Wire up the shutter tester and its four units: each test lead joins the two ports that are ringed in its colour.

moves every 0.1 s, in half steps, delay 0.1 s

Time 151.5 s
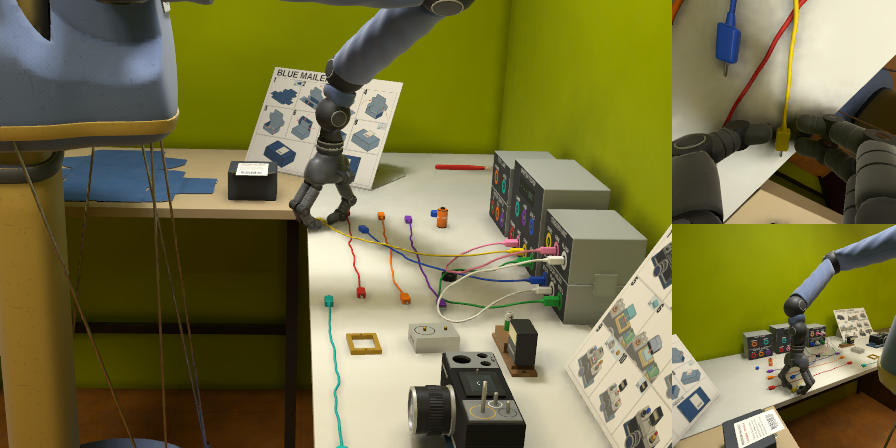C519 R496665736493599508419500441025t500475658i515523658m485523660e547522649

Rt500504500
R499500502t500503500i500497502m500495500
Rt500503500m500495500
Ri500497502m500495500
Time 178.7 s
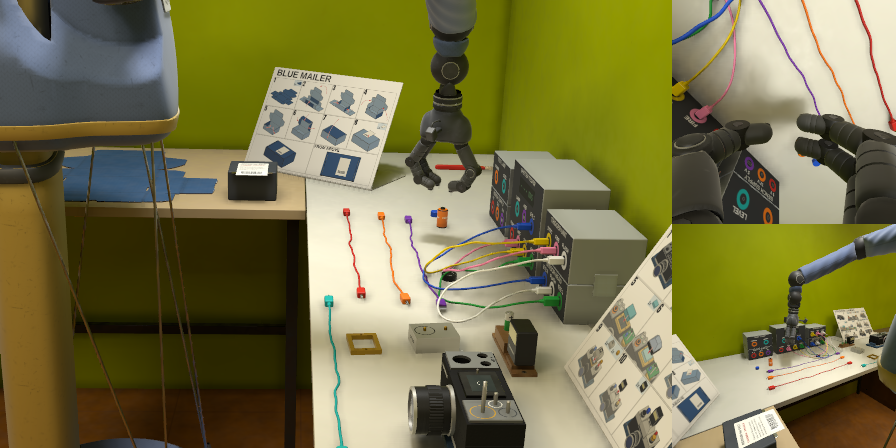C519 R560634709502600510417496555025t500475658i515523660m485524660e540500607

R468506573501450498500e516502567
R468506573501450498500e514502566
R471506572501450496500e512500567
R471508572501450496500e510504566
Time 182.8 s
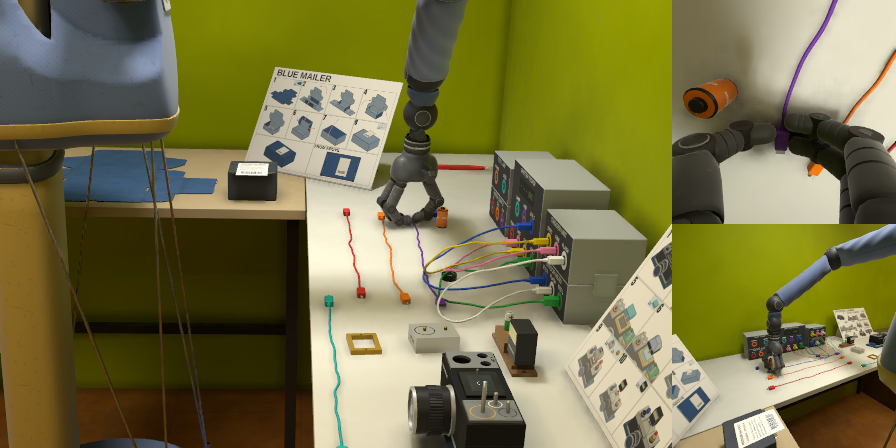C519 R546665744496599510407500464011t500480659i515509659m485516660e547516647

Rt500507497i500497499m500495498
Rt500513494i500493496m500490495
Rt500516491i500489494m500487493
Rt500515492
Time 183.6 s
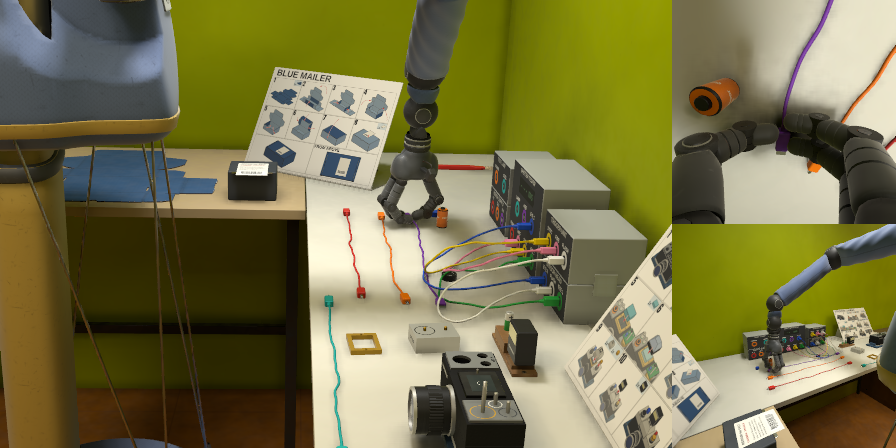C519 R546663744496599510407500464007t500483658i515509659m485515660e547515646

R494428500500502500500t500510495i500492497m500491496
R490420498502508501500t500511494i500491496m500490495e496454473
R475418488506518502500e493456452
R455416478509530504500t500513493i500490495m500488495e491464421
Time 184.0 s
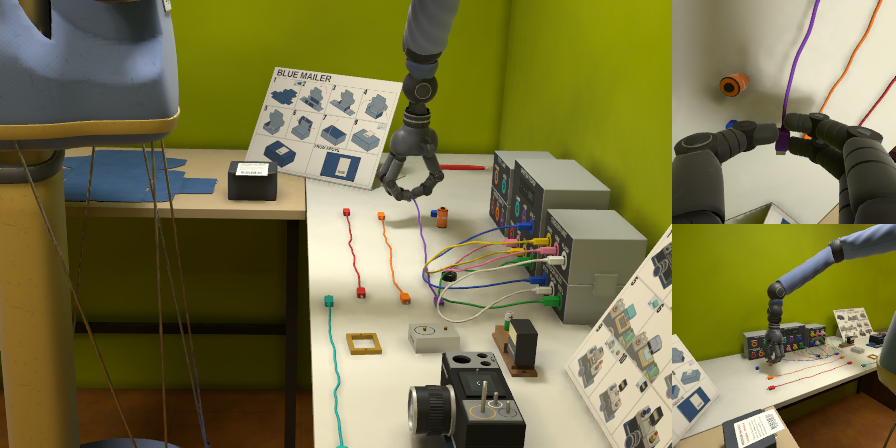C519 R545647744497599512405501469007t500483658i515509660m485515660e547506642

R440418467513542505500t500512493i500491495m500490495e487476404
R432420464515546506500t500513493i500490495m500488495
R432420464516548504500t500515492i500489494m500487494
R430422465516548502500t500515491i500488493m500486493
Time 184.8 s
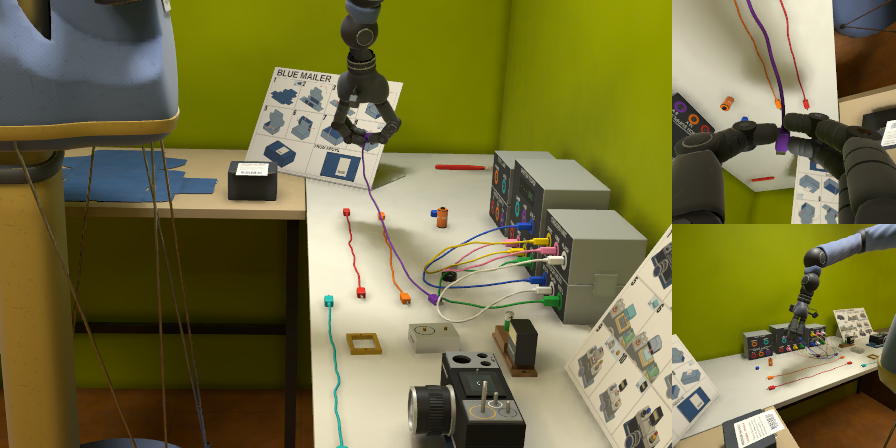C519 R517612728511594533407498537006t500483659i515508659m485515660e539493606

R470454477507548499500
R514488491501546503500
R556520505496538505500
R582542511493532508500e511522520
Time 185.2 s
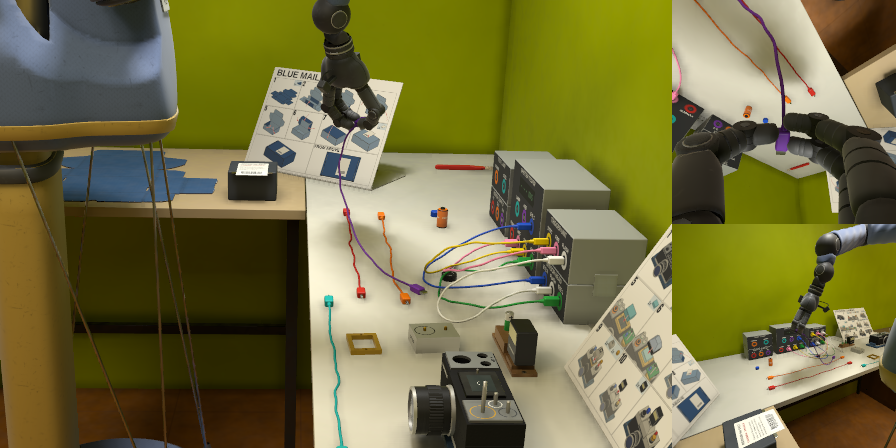C519 R514604724523592533423497564006t500483659i515508660m485515660e537484606

R594554514492530510500t500514492i500489494m500487494e514530519
R598556514492528510500t500515491m500487493e515536521
R600556514494528510500t500516491i500488493m500486493e514540523
R600556514494528510500e515544528
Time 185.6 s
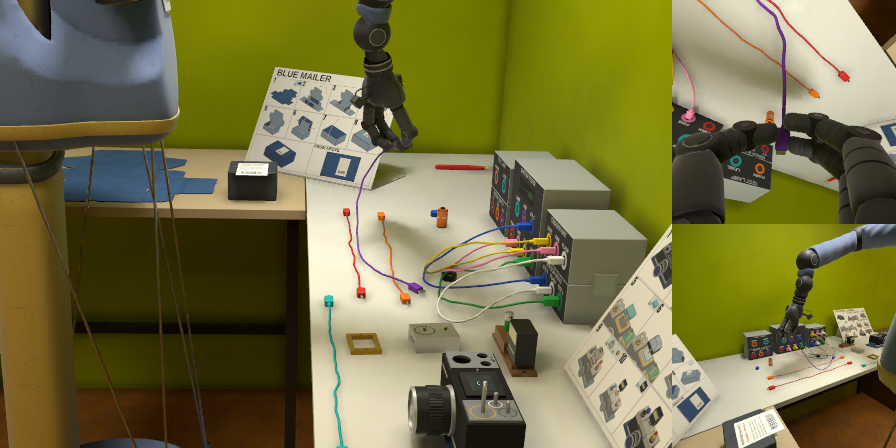C519 R537618727522595521443495582006t500483659i515508660m485515661e540490612

R600558514494530510500e515544532
R602558515496530511500e515544538
R604558516496530509500e514546540
R604558516496528509500e513550542
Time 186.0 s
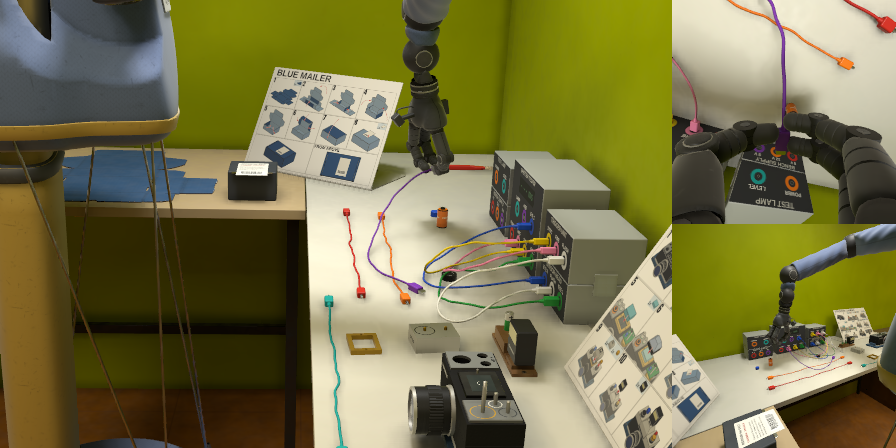C519 R557629729517598513460495592006t500483659i515508660m485515661e543499620

R592562513498528510500e513558544
R574566510498526510500e510558539
R553568506499524508500e508560533
R535568505500520506500e506562528
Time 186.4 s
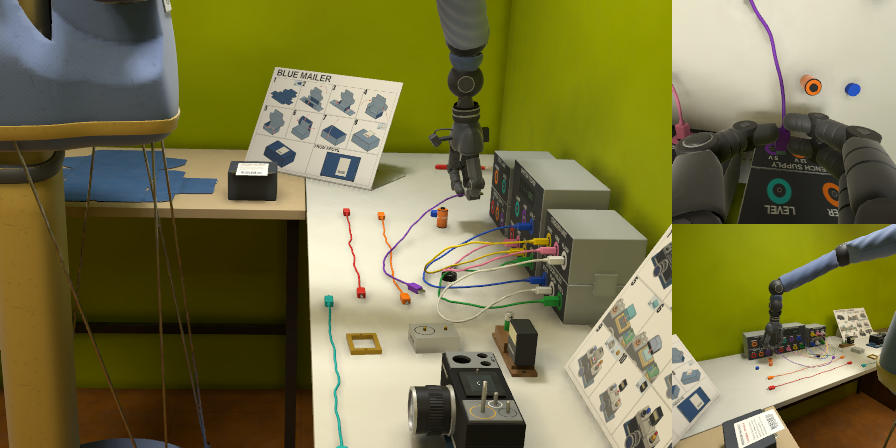C519 R577644731510599508481494598006t500483659i515508660m485515661e546510630

R523556503500514504500e504552521
R518540503502508501500e504534517
R514520503501504498500e502522512
Rt500512493i500490495m500489494e501514507
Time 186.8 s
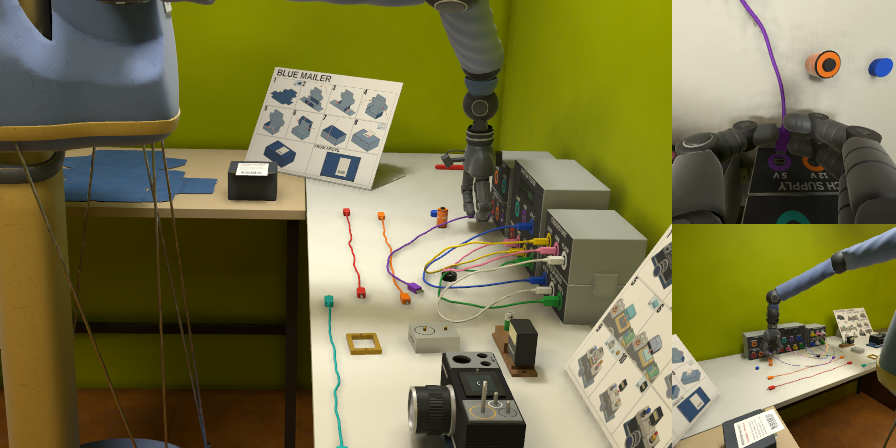C519 R585657732507600507493494600006t500483659i515508660m485515661e547520635

Ri500491496m500489495
hold
hold
hold
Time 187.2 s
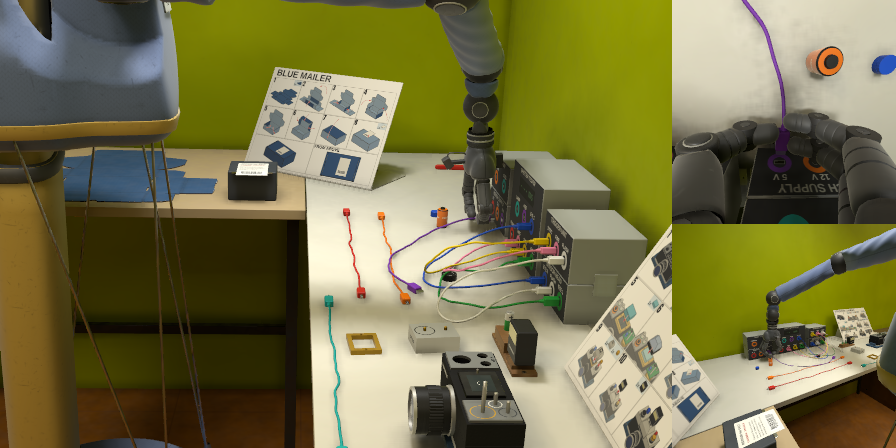C519 R585658732507600507493494600006t500483659i515508660m485515661e547521636

hold
R506500500502502501500
R514502502504504501500
R514502502504504501500
R509500504
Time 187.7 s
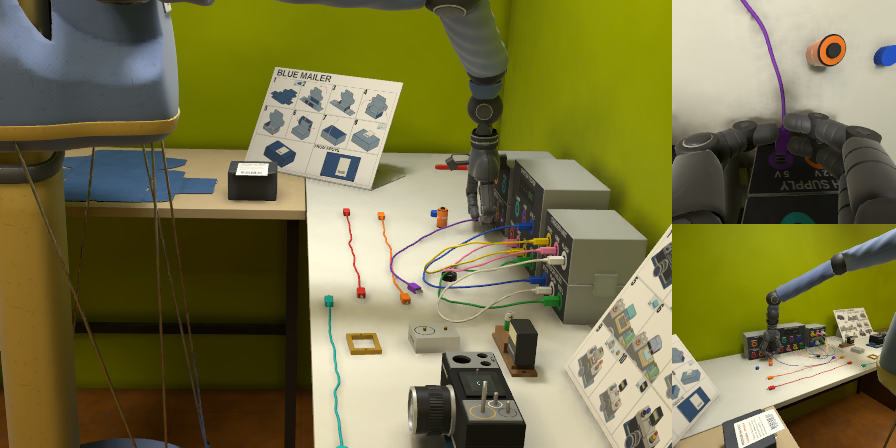C519 R587659732506599508495492600006t500483659i515508660m485515661e547522635

R507498503
R507498503
R508498501
R508498501
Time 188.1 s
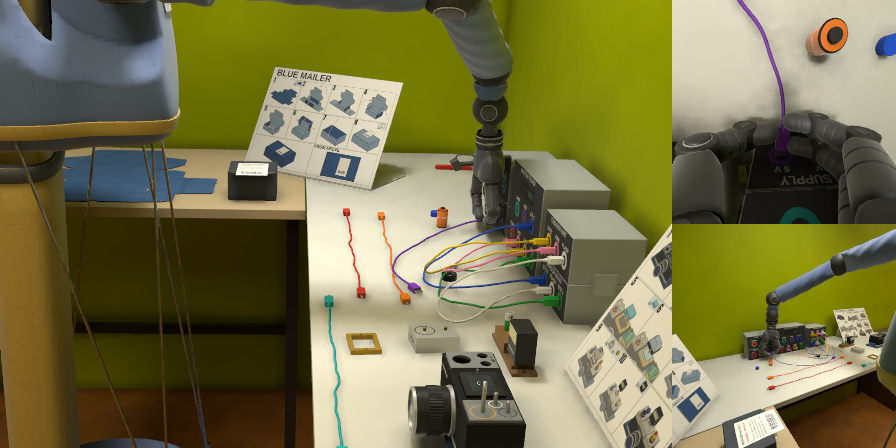C519 R589659733506599509496492600006t500483659i515508660m485515661e547522636

R508496501t500513492i500490494m500488494
Rt500515491i500489493m500487493
Rt500516490i500487493m500485492
hold
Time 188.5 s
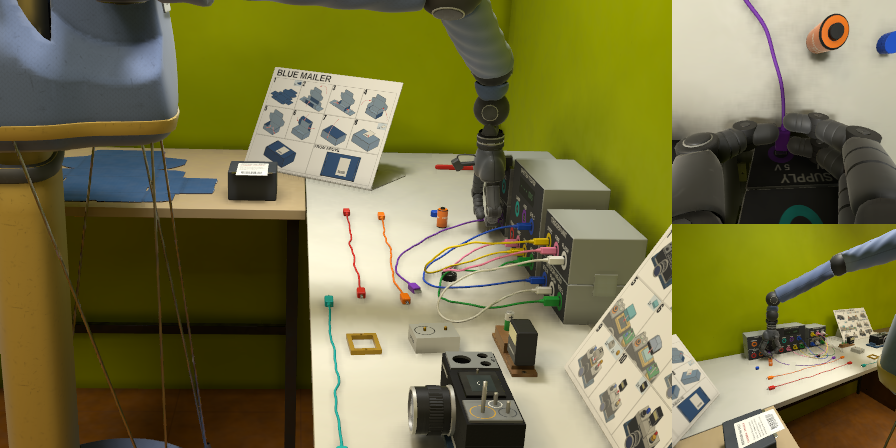C519 R590659733506599509496492600006t500483659i515508660m485515661e547523636

Rt500519488i500485492m500483491
R510496502t500527480i500479486m500477485
R516496502t500528479i500478485m500476484
R521496502m500476485
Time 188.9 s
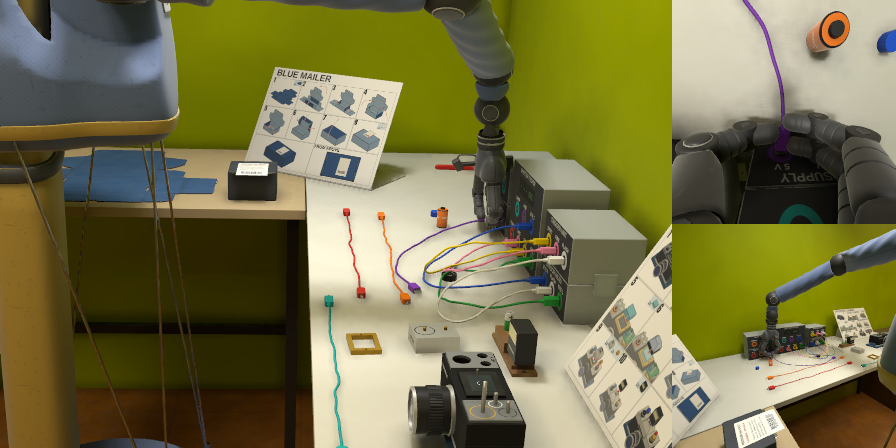C519 R590659733506599509496492600005t500483659i515508660m485514660e547523636

R525496502
R523496501
hold
hold
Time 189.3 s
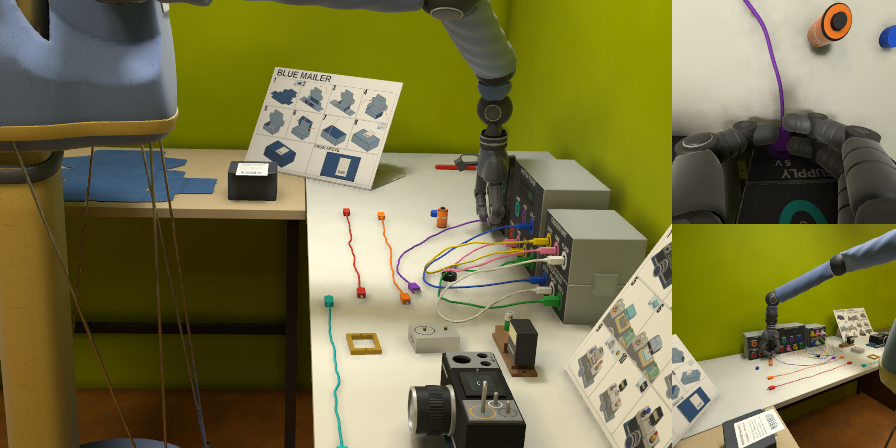C519 R591659733506599509495492600005t500483659i515507659m485514660e547523637

R506496502
R497496503
R495496502
hold
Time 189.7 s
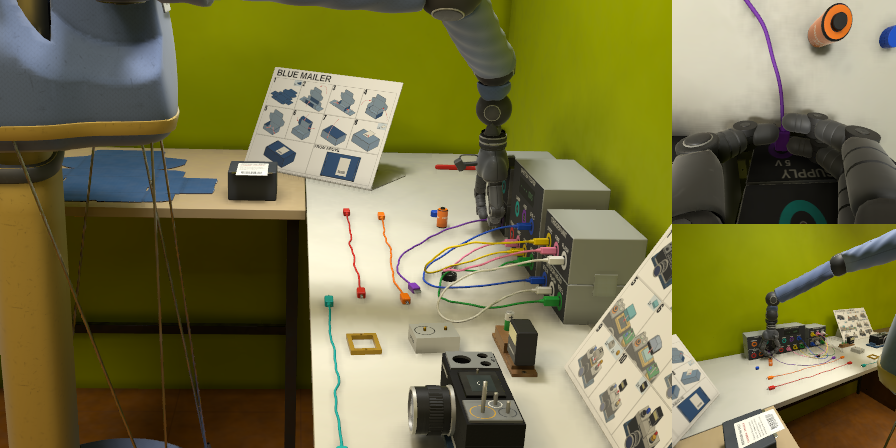C519 R591659733507599509495492600005t500483659i515507659m485514661e547523636

hold
Rt500525481i500482488m500478486
Rt500514491i500495495m500490493
Rt500499498i500510500m500503498
Rt500493500i500515501m500508499
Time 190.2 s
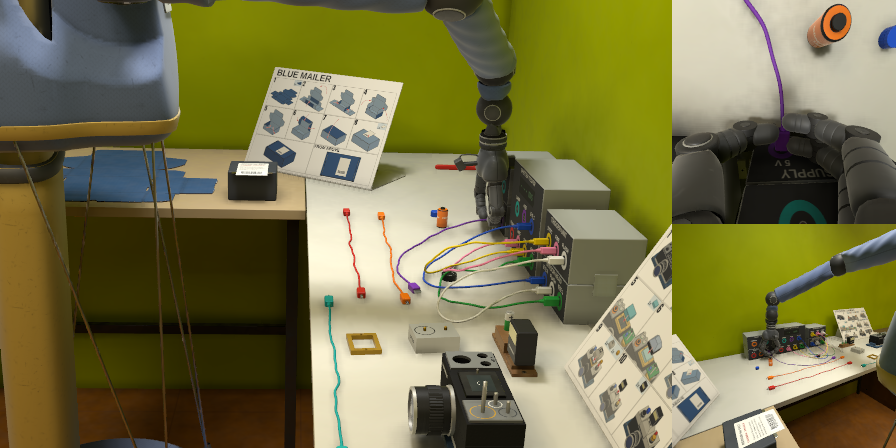C519 R591659733506599509495492600005t500483659i515507659m485514661e547523636

Rt500492501i500515502m500508500
R497496501t500493500i500509501
Rt500498500i500503501
Rm500501500
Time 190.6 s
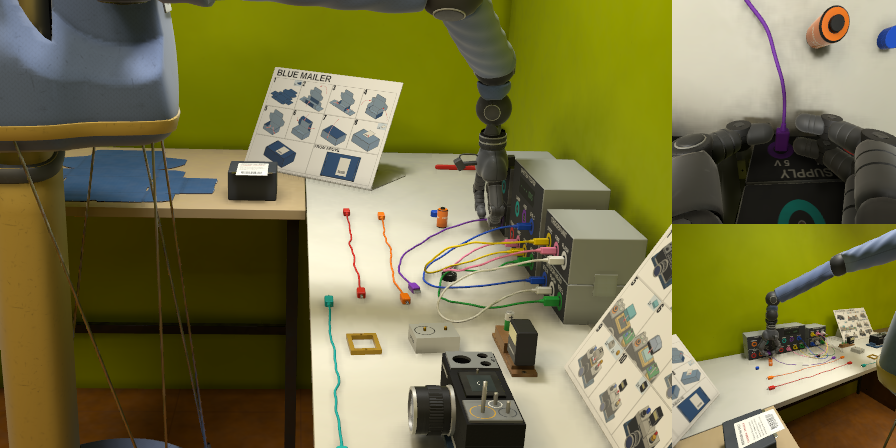C519 R591659733506599509496491600025t500476659i515523660m485523660e547523636

Rt500501500m500499500
Ri500499500m500499500
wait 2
R496480500t500499500i500501500m500501500e501488503
R488462497
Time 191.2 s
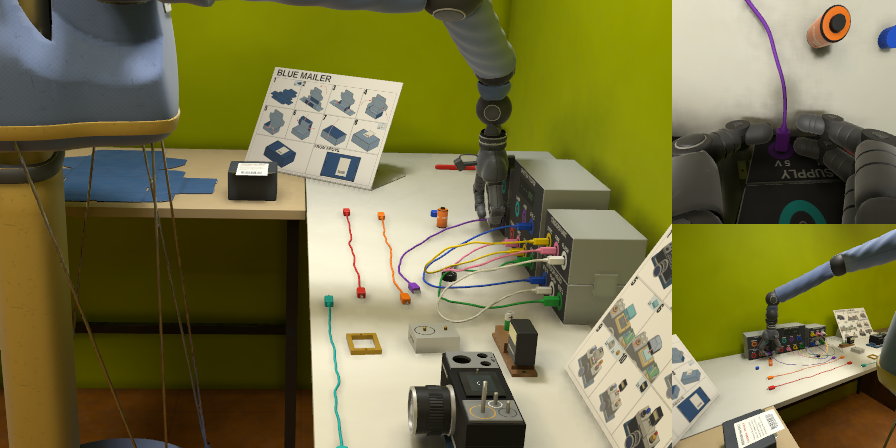C519 R591659733506599509496491600024t500476659i515523660m485522660e547523636

R464446498
R435440500500498500500
R409442507498486499500e497460481
R396450512498472499500
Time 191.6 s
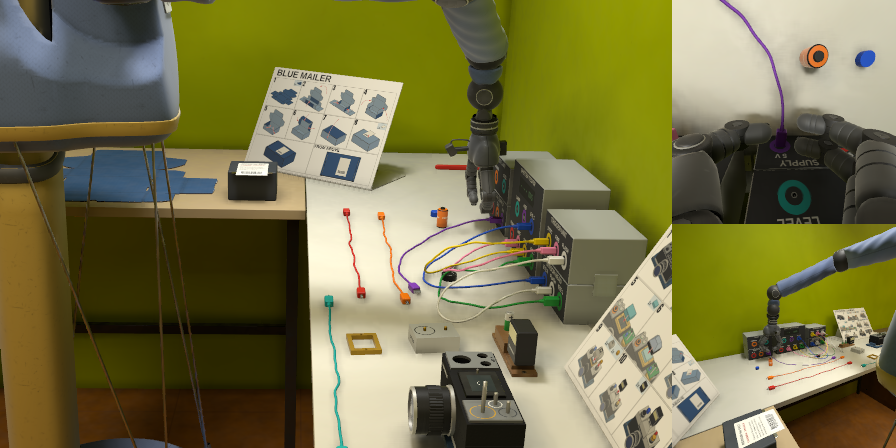C519 R584649732507599509495491599026t500475659i515523660m485523660e546516631

R403466521498460499500
R421482524496450500500
R433490527496446500500e502482527
R439492527498446499500e501480524
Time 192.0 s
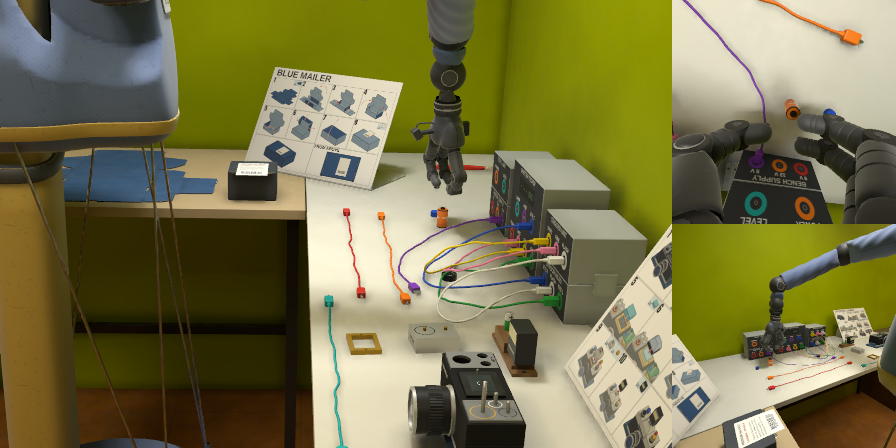C519 R565641735506599510472493596026t500475659i515524660m485523660e546509631

R442494526499448497500e500480526
R443494524499448497500
R443492524499446497500
R443492524499446497500
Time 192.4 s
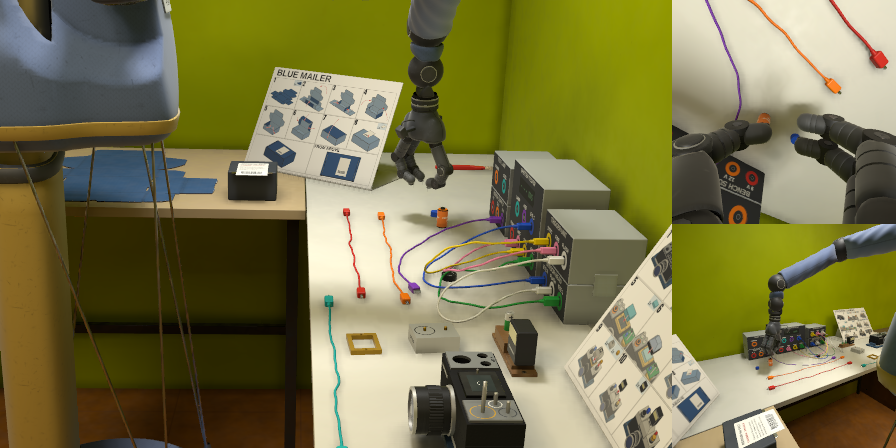C519 R551640741504599510432495574026t500475659i515524660m485523660e546504637

R445492525499448497500
R445494525499448497500e499486534
R445498525499448497500e499484534
R450502523501448498500e499490530
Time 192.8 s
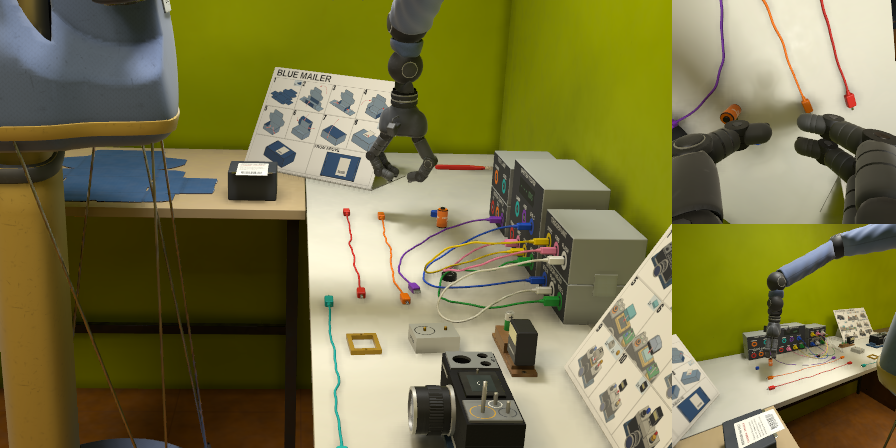C519 R539639746502599510409498540026t500475659i515524660m485523660e546500643

R461512517501450498500
R469518513501452498500
R482522508501462498500
R492520503501474498500
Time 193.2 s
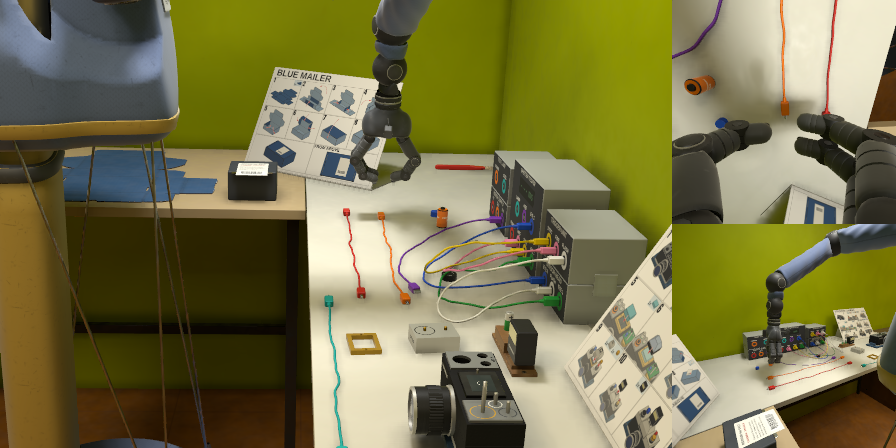C519 R530642750500599511400499502026t500475659i515524660m485523660e546499650

R497510501
R497500501500496500500
hold
hold
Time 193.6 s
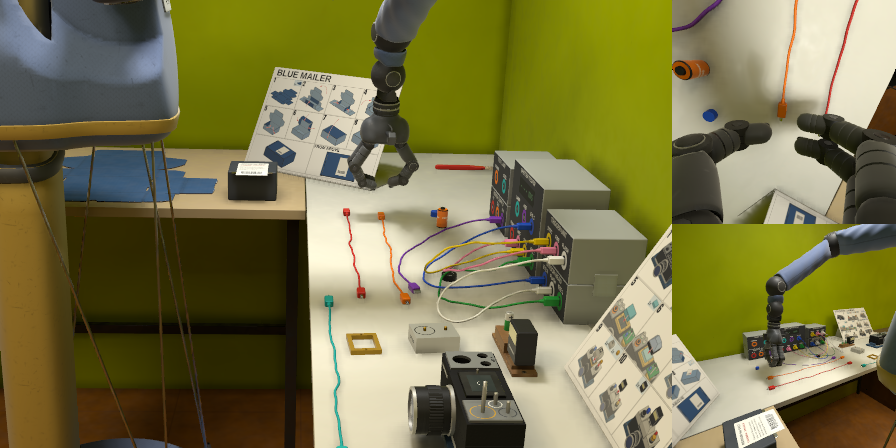C519 R530645750499599511401500490026t500475659i515524660m485523660e546500651

R499512502
R500530500
R501550498e504538506
R501564496e505546504
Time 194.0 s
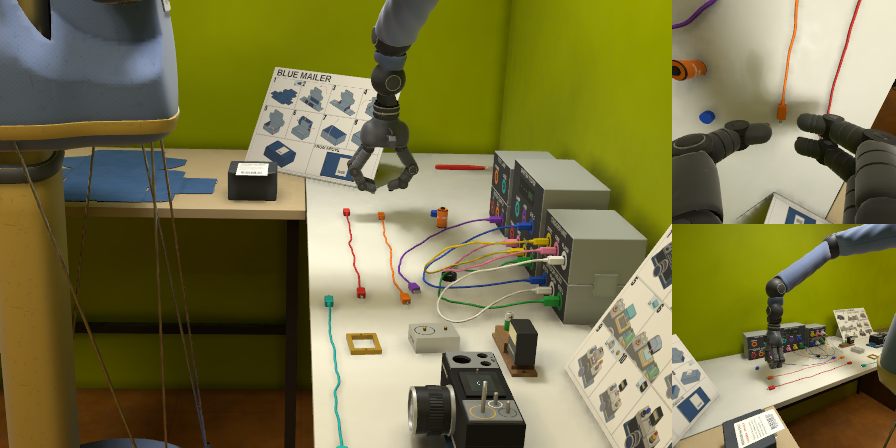C519 R530647750499599511401500490026t500475659i515524660m485523660e546503651

R501562498e503550508
R500554500e503544503
R500538500e502532501
R496526499e501522503
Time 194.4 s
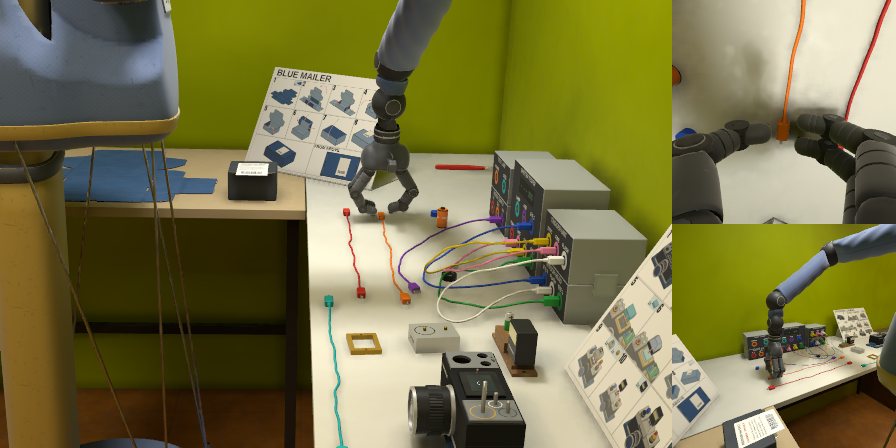C519 R530662749499599511401500490026t500475659i515524660m485523660e547512653

R497510501
hold
hold
R497502501
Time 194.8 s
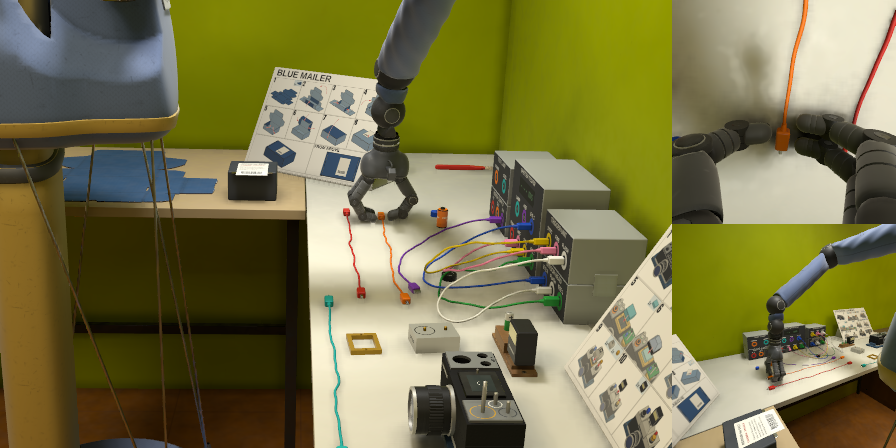C519 R530665749499599511401500490026t500475659i515523659m485523660e547514654

Rt500505500i500498502m500496500
Ri500497502m500495500
R497500501t500505500i500497501m500495500
Rt500503500i500497501m500495500
Rt500503500i500497501m500495500
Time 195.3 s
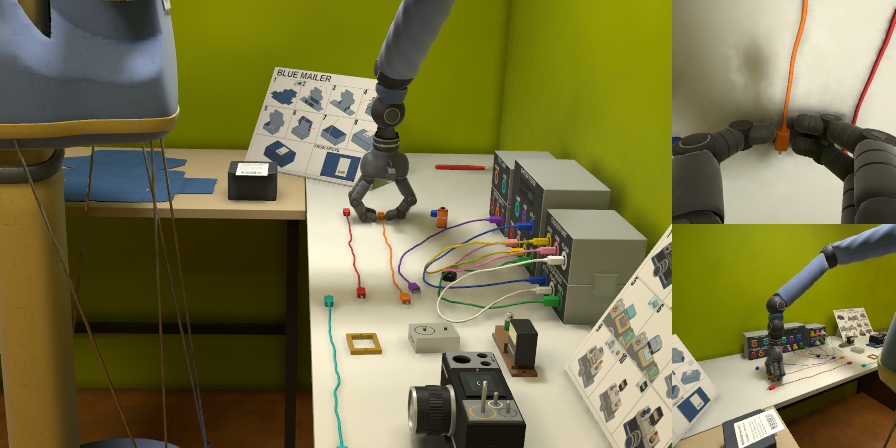C519 R530665749499599511400500490019t500479659i515520659m485520660e547514654

Rt500503500i500497502m500495500
Rt500498500i500497502m500499500
Ri500497502m500501500
Ri500496501
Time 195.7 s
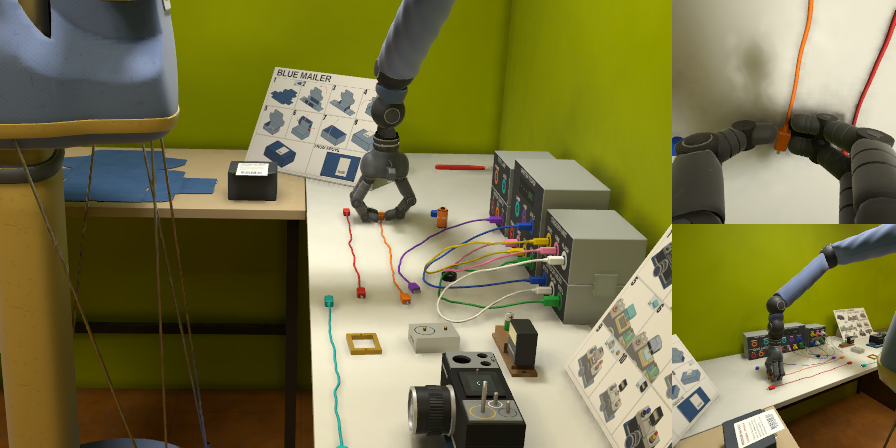C519 R530665749499599511401500490012t500481659i515516659m485516661e547514654

Ri500496501
Ri500496501
Ri500496501
Ri500496501
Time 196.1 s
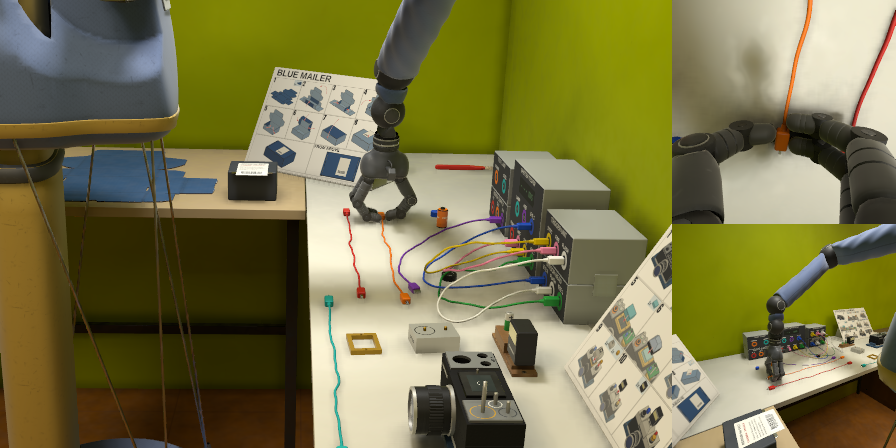C519 R530665749499599511401500490012t500479658i515511659m485517661e547514654

Ri500496501
Ri500496501
Rt500502500i500501501m500499499
Rt500507497i500498498m500495497
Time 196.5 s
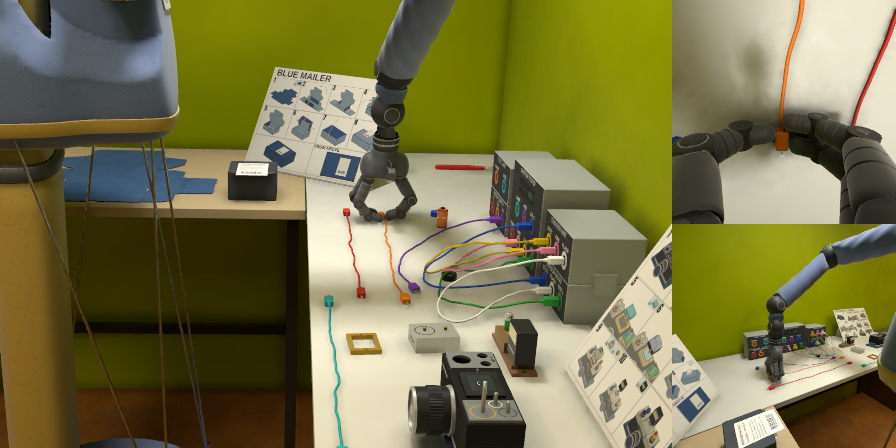C519 R530665749499599511401500490011t500479659i515507659m485517661e547514654

Rt500513494i500493496m500490495
Rt500516491i500489494m500487493
Rm500488494
Rt500514492m500488494
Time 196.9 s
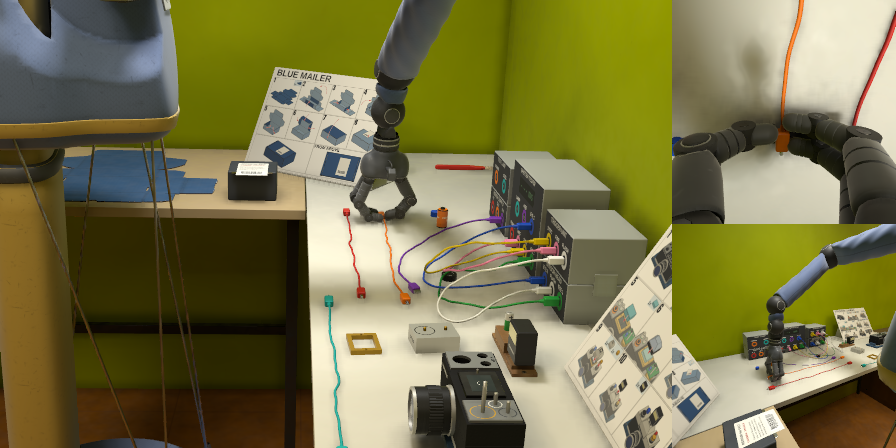C519 R530665749499599511401500490007t500482658i515508659m485515660e547514654

hold
hold
R497488501
R497476503
R499454508502504501500t500513493i500490495m500489495
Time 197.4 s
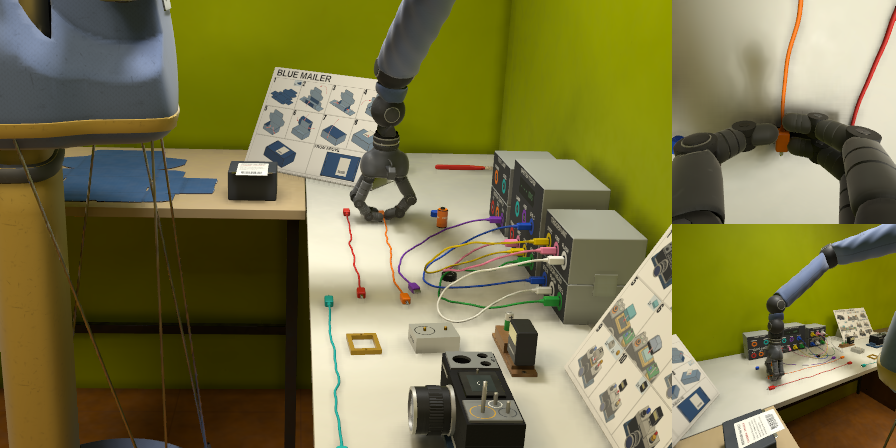C519 R530664749499599511401500490006t500482658i515507659m485515659e547514654

R501436518503508499500t500510495i500492497m500491497
R503424540505516498500m500491496e497460503
R503420562508524497500t500511495e496466516
R508416572510530496500t500512494i500491495m500490495e495468517
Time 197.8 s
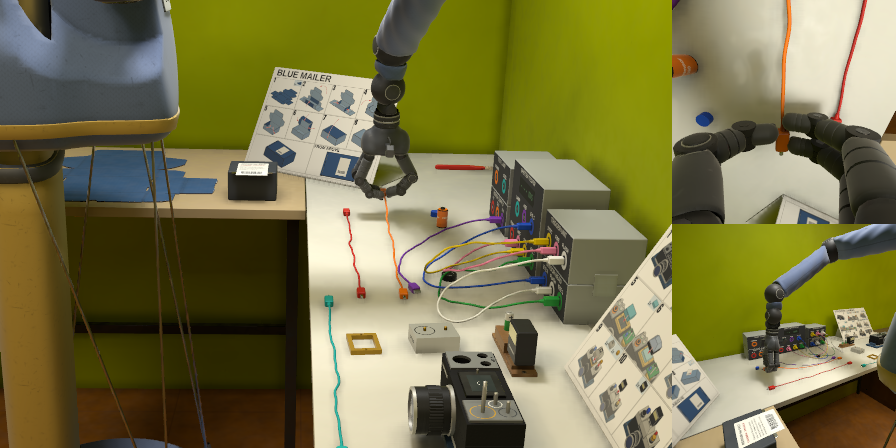C519 R531650755501599514400501499007t500482658i515507660m485515660e547507653

R508416577510532496500t500513493i500490494m500488494e495466524
R506418576510530496500t500512494i500491495m500489495e493470534
R506420576509530493500t500513493i500489495m500488495e492468536
R506420576509532493500i500490495m500489495e490470546
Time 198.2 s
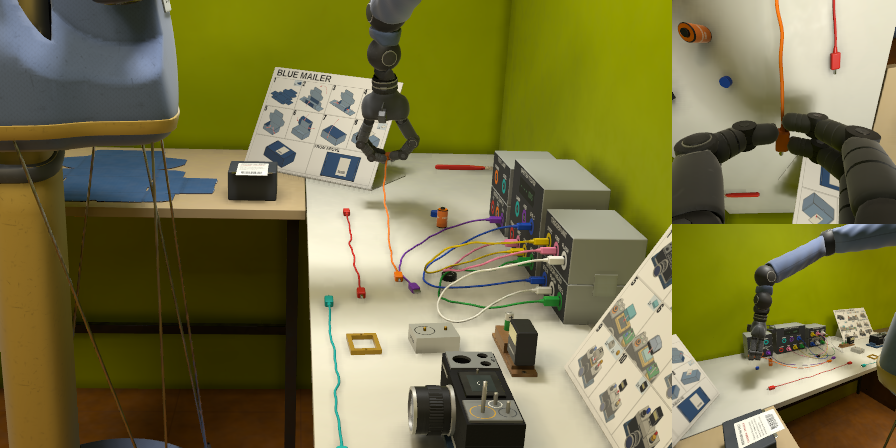C519 R534632772509597521403504523006t500482658i515507660m485515660e545498659

R507420574507534492500i500489494m500488494e489468549
R517434565506538491500i500490495m500489495e487472555
R526460547503544493500t500514492i500489494m500488494e486482557
R542502513495548496500t500512494i500491495m500490495
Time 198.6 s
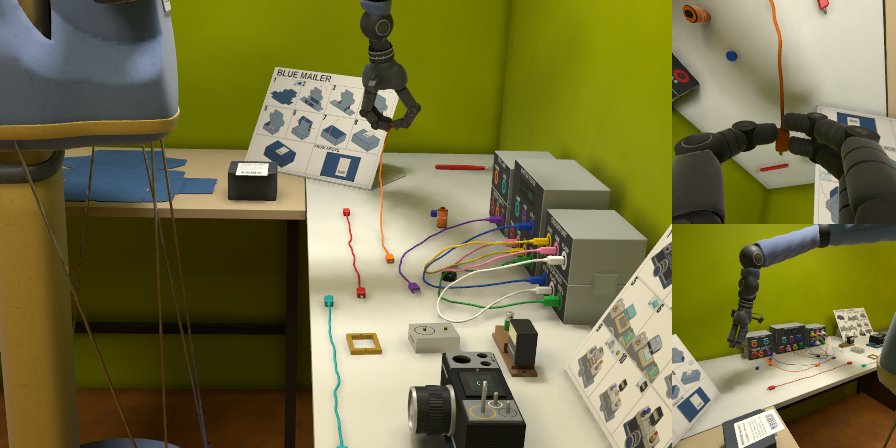C519 R537617787520596521413507549006t500482659i515507660m485515661e542491670

R554538483490548498500
R557560467488546502500
R557564460488546504500t500513492i500490494m500488494
R557564460488546504500t500515492i500489494m500487494
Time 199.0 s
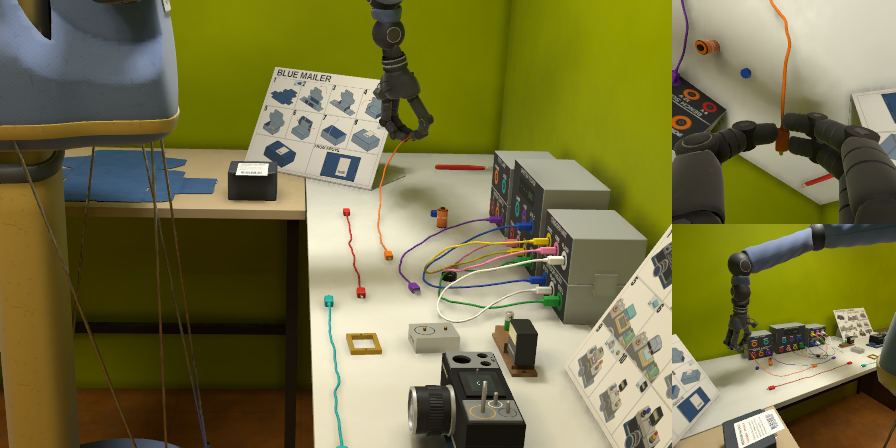C519 R550626782525597506436511576006t500482659i515507660m485515661e541495679

R554562461490544504500t500516491i500488493m500486493e500554526
R554564461490544504500e499554523
R557562460490544504500i500487493
R556562458491542507500e495544528
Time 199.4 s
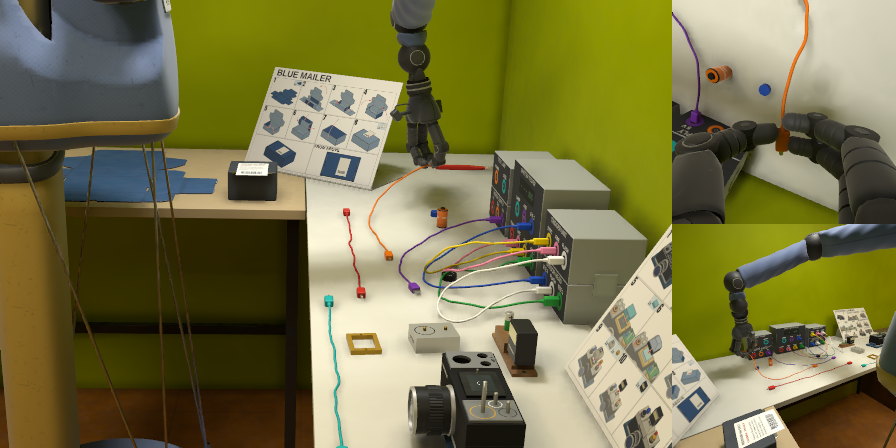C519 R561638774521597492462515591006t500483659i515507660m485515661e542507684

R553558459493538508500e493530527
R547546458493530506500e499532513
R540534454497522503500e503532493
R531524454497512501500t500515491i500489493m500487493
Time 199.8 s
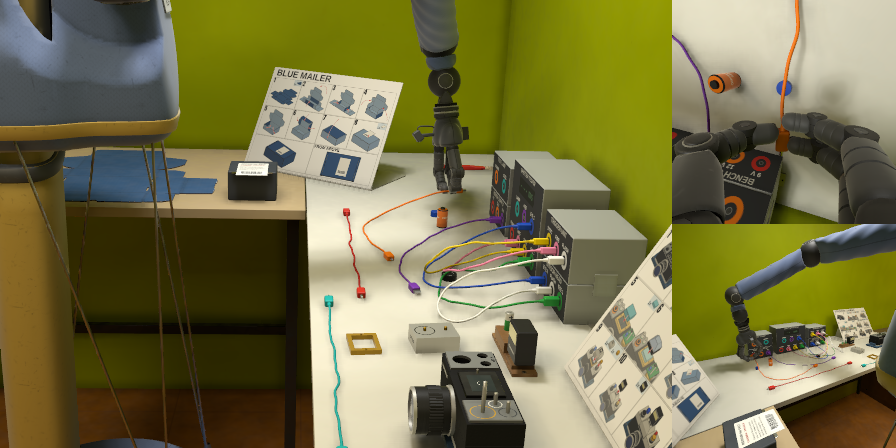C519 R574652763511598481490520597006t500483659i515507660m485515661e541515688

R522518455498506499500t500512494i500491495m500489495
R518508460
R516506461500500500500t500512493
R515506463
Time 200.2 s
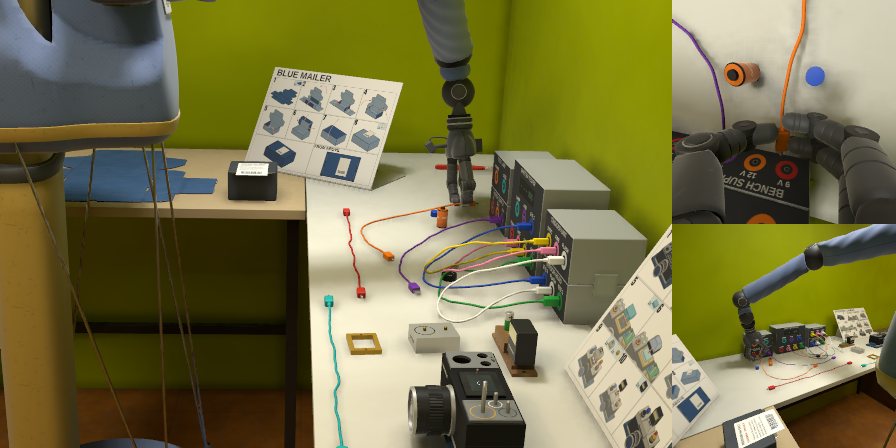C519 R580656753510597480494521598006t500482659i515507660m485515661e543518682

R515506463
R514506465
R511504472
R506502485
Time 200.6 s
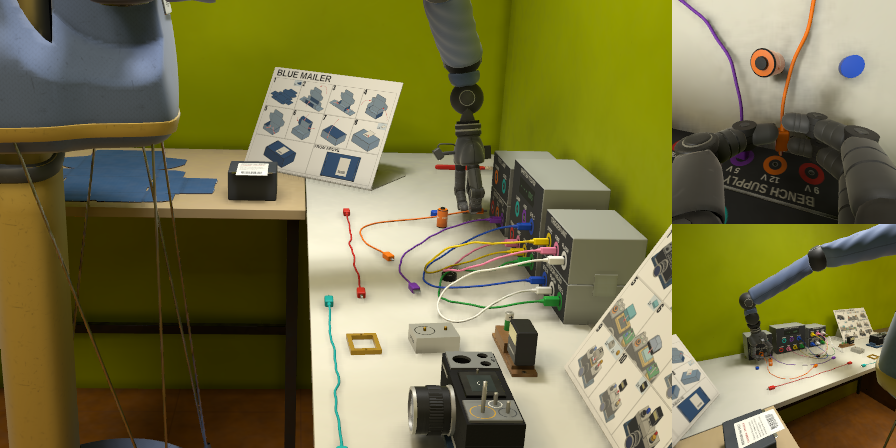C519 R583658746509598480494521598006t500482659i515507660m485515661e544518675

hold
hold
hold
R507494503500506500500
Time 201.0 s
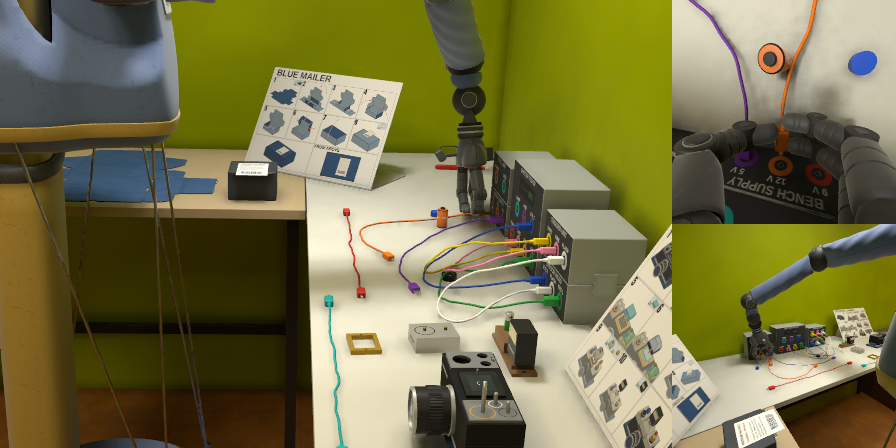C519 R584659744509598480494521598006t500482659i515507660m485515661e545519673

R515494506499508502500
R515496506499506502500
R510500502
R508500501
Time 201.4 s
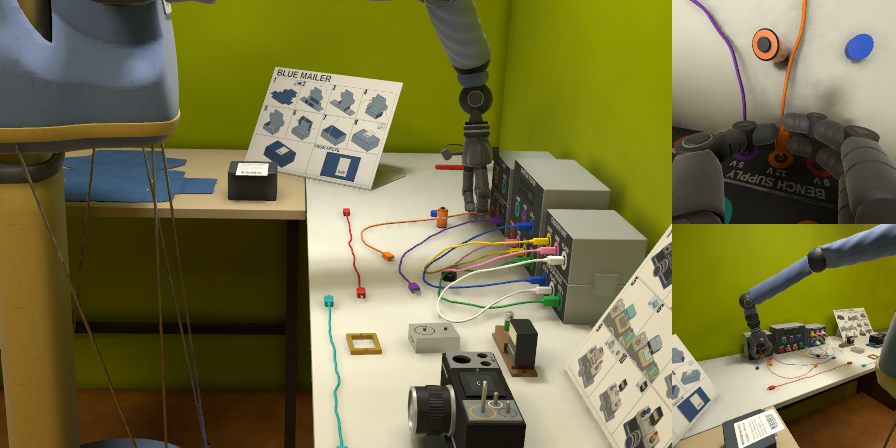C519 R587658745507598479498521598006t500482659i515507660m485515661e544520675

R506500500
R508498501
R510498502
Rt500513493i500490495
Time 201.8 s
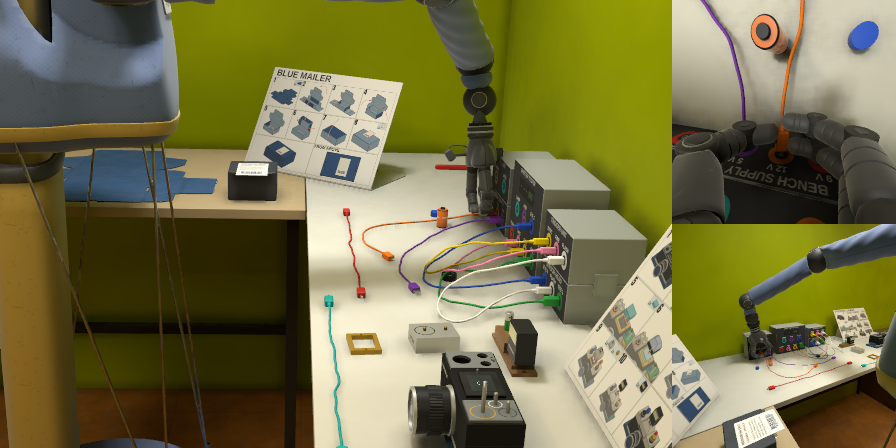C519 R589659745507598479498521598006t500482659i515507660m485515661e544521676

R504496501t500515492i500489494m500487493
Rt500516490i500488493m500486492
Rt500517490i500487493
Rt500520488i500485491m500483491
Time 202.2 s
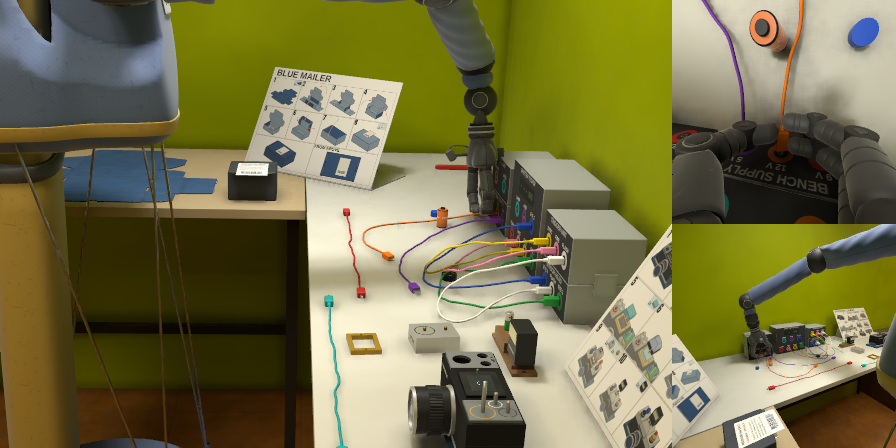C519 R589659745507598479498521598006t500482659i515507660m485515661e544521676

R508496501t500527480i500479485m500476485
R514496502t500528479i500478485
R519494501i500478485m500476485
R523494501t500529478i500478485
